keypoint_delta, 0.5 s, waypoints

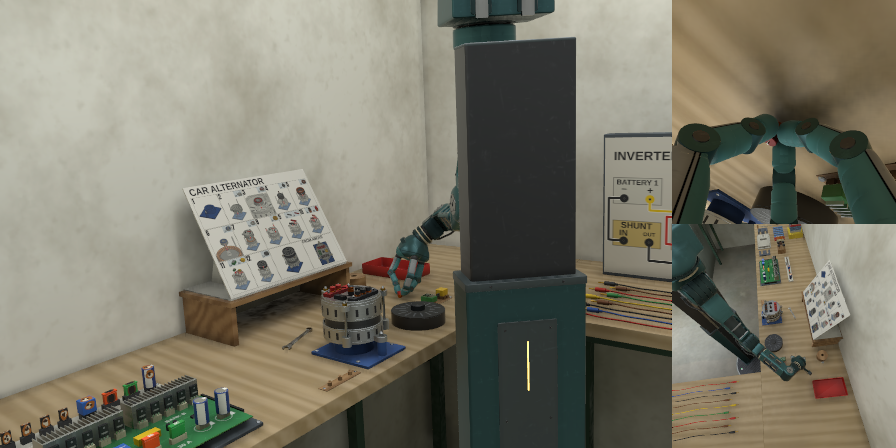R 159 530 1818, -32 89 -31, 87 15 -47, 4, tips 0 -14 152, 3 2 151, -11 6 152. Base. Camera 552, -1 18 98, 100 6 0

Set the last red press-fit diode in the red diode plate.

R503503498499500500491499505t500502499i500500500m504497498 B500500500
